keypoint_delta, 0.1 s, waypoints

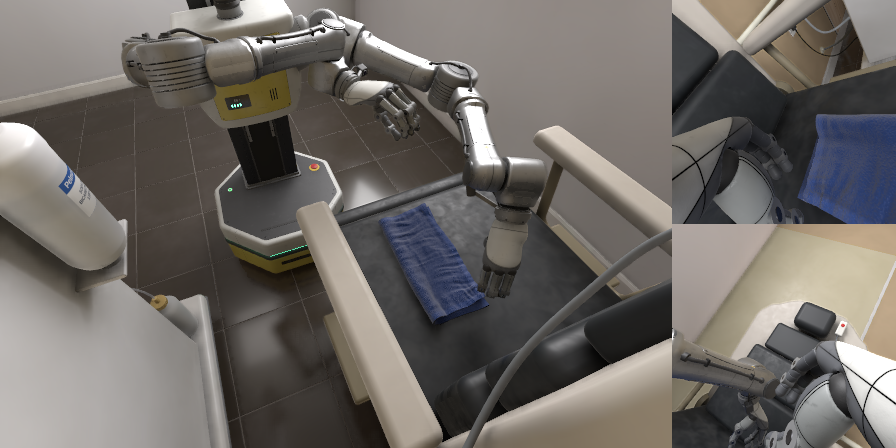R 128 455 605, 55 70 -46, 44 -71 -55, 40, tips 14 22 134, 25 79 135, 7 79 135, -11 79 132. L 308 676 358, 11 99 -5, 35 1 94, 42, tips 14 -21 134, 25 -80 135, 7 -80 135, -11 -80 131. Camera 1299, -4 79 61, 100 5 0

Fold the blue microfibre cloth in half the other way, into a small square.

R467479502502497490487489476t500499500m500501500 L491499488485500516500501502t500501500i500499500m500500500r500500500
